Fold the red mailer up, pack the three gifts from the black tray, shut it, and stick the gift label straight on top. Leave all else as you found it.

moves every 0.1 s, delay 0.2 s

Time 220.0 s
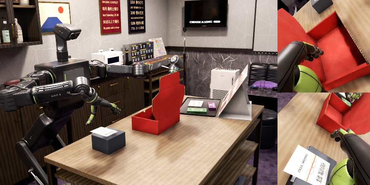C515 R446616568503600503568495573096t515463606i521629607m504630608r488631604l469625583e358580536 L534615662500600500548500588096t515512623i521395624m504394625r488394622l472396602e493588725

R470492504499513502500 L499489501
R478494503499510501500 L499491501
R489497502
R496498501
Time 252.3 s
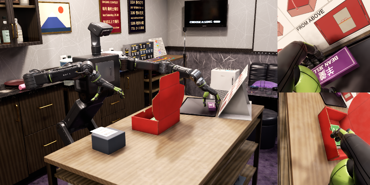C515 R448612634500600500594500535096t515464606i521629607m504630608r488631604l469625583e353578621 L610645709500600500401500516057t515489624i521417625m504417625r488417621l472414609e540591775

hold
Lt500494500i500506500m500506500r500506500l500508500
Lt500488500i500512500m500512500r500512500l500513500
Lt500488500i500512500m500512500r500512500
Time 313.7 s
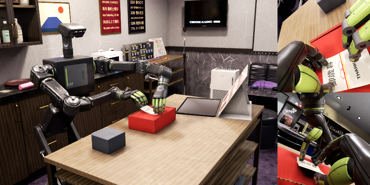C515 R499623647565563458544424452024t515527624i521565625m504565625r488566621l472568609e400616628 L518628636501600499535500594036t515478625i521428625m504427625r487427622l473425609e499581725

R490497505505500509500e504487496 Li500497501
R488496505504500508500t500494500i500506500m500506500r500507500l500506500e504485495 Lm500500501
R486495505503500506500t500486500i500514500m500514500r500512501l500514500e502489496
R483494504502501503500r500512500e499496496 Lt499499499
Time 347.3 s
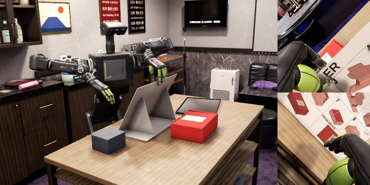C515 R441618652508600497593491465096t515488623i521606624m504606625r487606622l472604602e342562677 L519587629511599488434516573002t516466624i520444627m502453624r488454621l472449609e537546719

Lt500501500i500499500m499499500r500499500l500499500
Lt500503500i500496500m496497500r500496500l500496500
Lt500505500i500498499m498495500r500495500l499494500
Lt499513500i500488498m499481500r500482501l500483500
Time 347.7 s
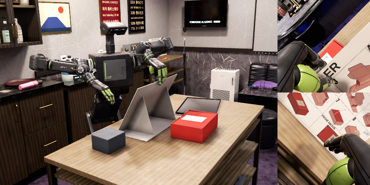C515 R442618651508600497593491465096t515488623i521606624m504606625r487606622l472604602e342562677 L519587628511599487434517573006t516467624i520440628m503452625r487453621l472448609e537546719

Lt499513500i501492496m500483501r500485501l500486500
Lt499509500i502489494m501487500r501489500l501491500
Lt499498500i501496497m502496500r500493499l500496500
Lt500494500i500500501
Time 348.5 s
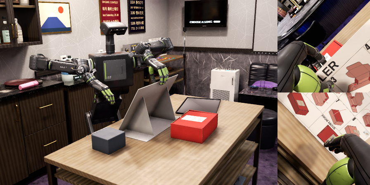C515 R441618652508600497593491465096t515488623i521606624m504606625r487606622l472604602e342562677 L519588628512598487434518573028t515475624i521431625m504433625r487432621l472430609e537546719

L500497502t500507500i500493500m500493500r500493500l500493500
L500489502t500509500i500490500m500490500r500490500l500490500
L500479502
L500473503
L498473507t500505500i500496500m500495500r500496500l500496500
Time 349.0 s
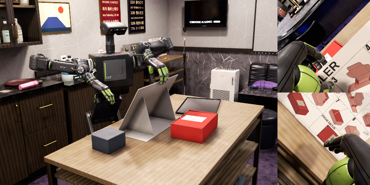C515 R442618651508600497593491465096t515488623i521606624m504606625r487606622l472604602e342562677 L519586628512598487434518573037t515479624i521427625m504427625r487427621l472424609e536545719

L493478518t500516500i500485500m500484500r500485500l500485498
L489485530t500524500i500474500m500474500r500476501l500477494e507485516
L486490538t500522499i500476499m500477500r500479500l500480493e510485520
L485493540t500516498m500485500e510488519
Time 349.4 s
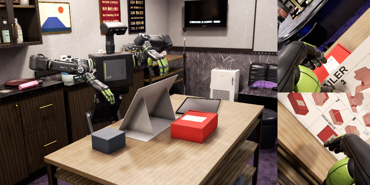C515 R441618651508600497593491465096t515488623i521606624m504606625r487606622l472604602e342562677 L517576632512598487434518573054t515487624i521419625m504418625r487418621l472415609e536541722

L487495534i500496499r500493499
L490496525r500495500
L494498514
L498499506
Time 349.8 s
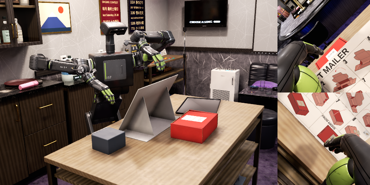C515 R441618652508600497593491465096t515488623i521606624m504606625r487606622l472604602e342562677 L512572648512598486434518573096t515511623i521395624m504394625r487397622l473397603e540535730

hold
hold
hold
hold
L501499502
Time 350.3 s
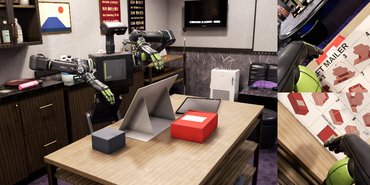C515 R441618651508600497593491465096t515488623i521606624m504606625r487606622l472604602e342562677 L510572651512598487434518573096t515512623i521394624m504394625r487393622l473396603e541535731

L502499502
hold
hold
hold
hold
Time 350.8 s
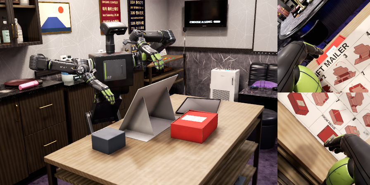C515 R442618652508600497593491465096t515488623i521606624m504606625r487606622l472604602e342562677 L510572651512598487434518573096t515512623i521394624m504394625r487393622l473396603e541535731

hold
hold
hold
hold
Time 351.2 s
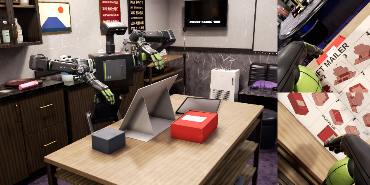C515 R441618651508600497593491465096t515488623i521606624m504606625r487606622l472604602e342562677 L510572651512598487434518573096t515512623i521394624m504394625r487393622l473396603e541535731

hold
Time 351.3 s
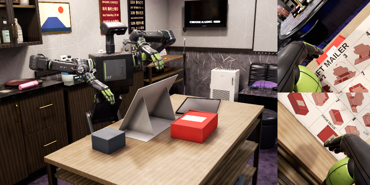C515 R441618651508600497593491465096t515488623i521606624m504606625r487606622l472604602e342562677 L510572651512598487434518573096t515512623i521394624m504394625r487393622l473396603e541535731

hold
hold
hold
hold
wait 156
done
